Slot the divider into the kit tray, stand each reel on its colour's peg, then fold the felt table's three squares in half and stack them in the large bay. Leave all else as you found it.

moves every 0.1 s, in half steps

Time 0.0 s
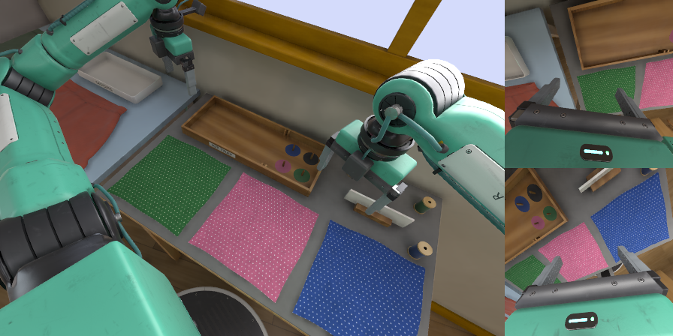C556 R553598307500600499563500422110e603555229 L459600387500600500564500423110e382585352

R499498496 L499498496
B500501505
B499504518
R498498498 L498498498 B497507534
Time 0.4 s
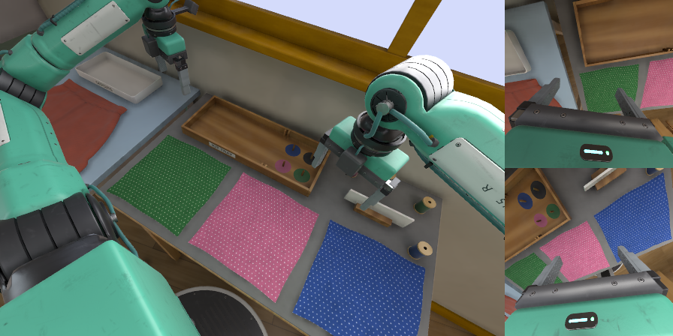C556 R550598310500600499566500425110e602555233 L452599387500600500567500425110e378585350

B495510548
B494512560
B495513564
B495514565
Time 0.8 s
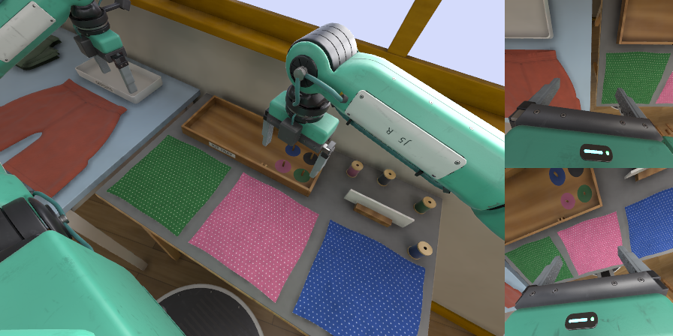C556 R524598326500600499578499438110e592555258 L414600383501600500579500439110e351586335

B495513559
B495510551
B496507538
B498504520
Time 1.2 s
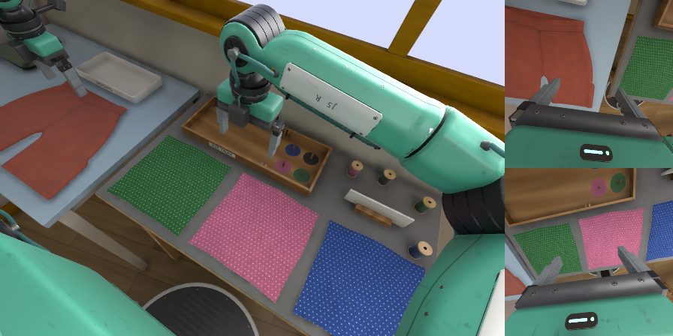C556 R504598334501600499586499449110e579555278 L387600376501600500587499450110e330585317

hold
hold
hold
hold
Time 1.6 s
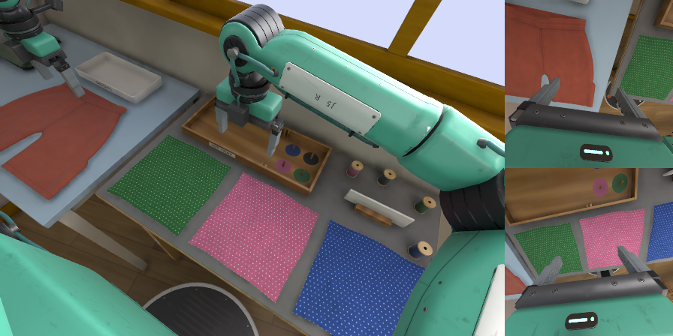C556 R504598334500600499586499449110e578555279 L388600376500600500587500451110e328585316

hold
hold
hold
E498500
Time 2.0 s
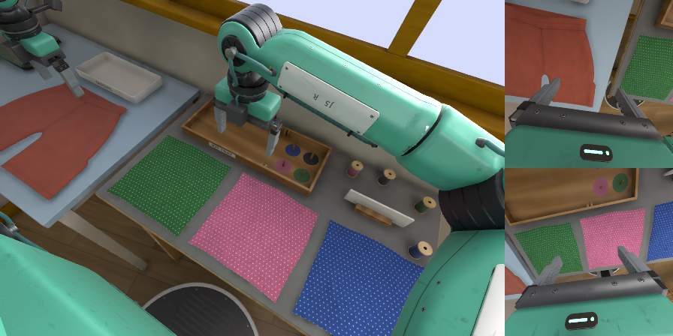C556 R504598334500600499586499449110e578555279 L387600376500600500587500451110e328585316

E482500
E452500
E419500
E393500
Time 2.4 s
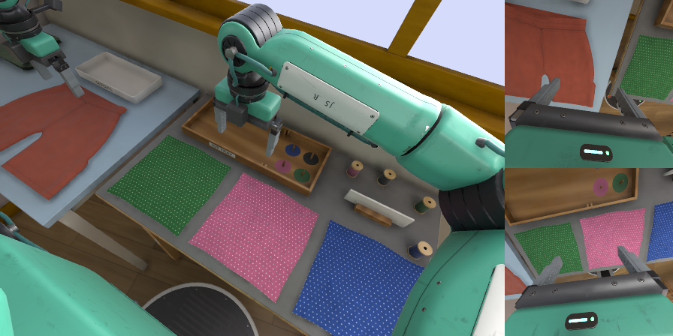C556 R504598334500600499586499449110e578555279 L387600376500600500587500451110e328585316

E384500
E393500
E419500
hold
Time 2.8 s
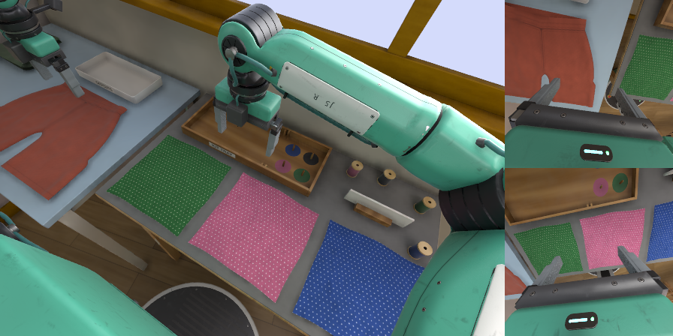C556 R504598334500600499586499449110e578555279 L387600376500600500587500451110e328585316

hold
hold
hold
hold
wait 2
